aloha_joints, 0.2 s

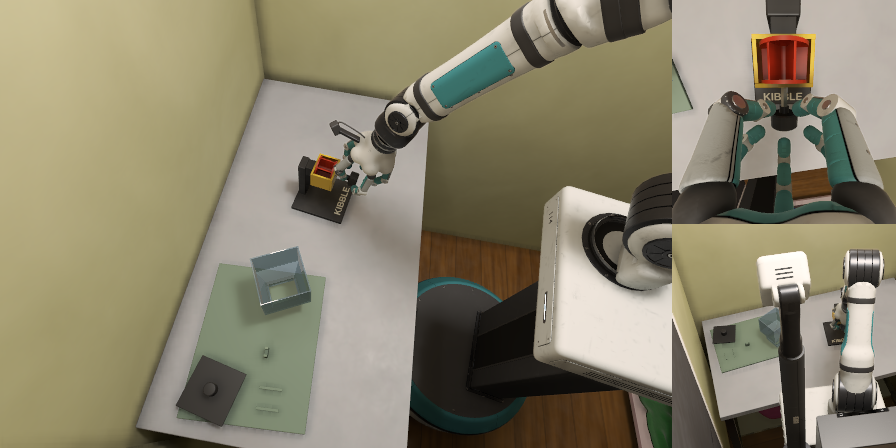R joints 12 27 122 9 14 123, 560 -98 996, 29 -2 -96, -78 -59 -22, 46, tips 0 -29 145, 28 -8 146, 20 28 146, -17 24 146, -31 -11 146. Torso joints 799. Base. Camera 491 407 1716, 9 -45 -89, -95 -32 6
[0.215, 0.469, 2.131, 0.164, 0.252, 2.146, 0.29, 0.000, -0.029, 0.145, 0.028, -0.008, 0.146, 0.020, 0.028, 0.146, -0.017, 0.024, 0.146, -0.031, -0.011, 0.146, 0.799, 0.000, 0.000, 0.000]

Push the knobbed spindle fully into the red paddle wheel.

[0.235, 0.445, 2.168, 0.376, 0.211, 1.919, 0.44, 0.000, -0.043, 0.146, 0.041, -0.013, 0.147, 0.027, 0.037, 0.147, -0.025, 0.035, 0.147, -0.042, -0.014, 0.147, 0.799, 0.000, 0.000, 0.000]
